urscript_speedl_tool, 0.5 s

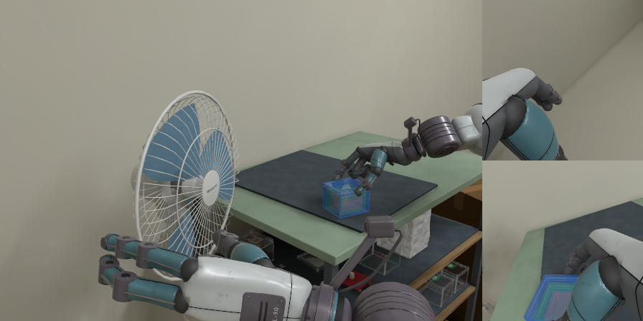R 274 450 1110, -69 67 -28, -38 0 93, 57, tips 23 5 153, 21 109 155, 9 56 78. L -86 255 453, -62 2 79, 77 24 59, 119, tips 21 14 152, 30 -130 154, 6 -130 154. Base. Camera 537, -1 32 95, 100 3 0

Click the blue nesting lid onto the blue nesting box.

speedl(in_tool([0.016, -0.002, -0.129, 0.00, 0.00, 0.00]), a=5) # right
rq_move(89) # right
set_thumb([-0.002, -0.031, -0.001]) # right
set_index([0.002, 0.031, 0.000]) # right
set_middle([0.000, -0.001, 0.019]) # right
speedl(in_tool([0.000, 0.000, 0.000, 0.00, 0.00, 0.00]), a=5) # left
rq_move(0) # left
set_thumb([0.000, 0.000, 0.000]) # left
set_index([0.000, 0.000, 0.000]) # left
set_middle([0.000, 0.000, 0.000]) # left
set_base([0.000, 0.000, 0.000])
